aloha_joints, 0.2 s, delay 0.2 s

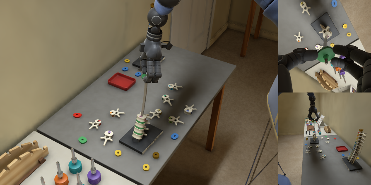R joints 125 32 -113 119 -66 17 63, 690 -79 326, 13 11 -99, -39 92 5, 28, tips 0 -25 157, 15 26 159, -15 25 160. Torso joints 618. Base. Camera 597 1093 1183, 8 -78 -62, -99 -11 0
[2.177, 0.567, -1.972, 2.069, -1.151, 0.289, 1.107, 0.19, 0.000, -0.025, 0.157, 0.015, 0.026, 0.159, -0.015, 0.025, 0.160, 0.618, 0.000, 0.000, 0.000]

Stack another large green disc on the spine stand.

[2.094, 0.626, -1.992, 2.140, -1.043, 0.098, 1.118, 0.09, 0.000, -0.022, 0.156, 0.015, 0.022, 0.158, -0.015, 0.023, 0.160, 0.616, 0.000, 0.000, 0.000]
